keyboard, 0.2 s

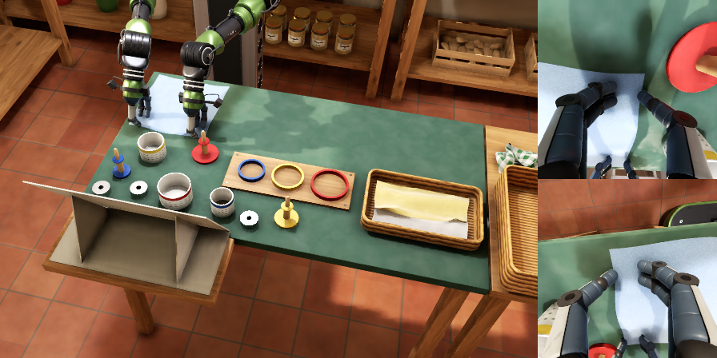R -381 1170 1232, 0 100 0, 23 0 97, 26, tips 0 -22 145, 12 22 146, -12 22 146. L -203 1169 1187, 0 100 0, -22 0 -97, 27, tips 0 23 146, 12 -22 146, -12 -21 147. Base. Camera 1187, 1 76 65, 100 -1 0

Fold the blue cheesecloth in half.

R> d1 w3 x7 thumb 0 1 0 index 0 -1 0 middle 0 -1 0 L> d1 w3 x10 thumb 0 -1 0 index 0 2 0 middle 0 2 0
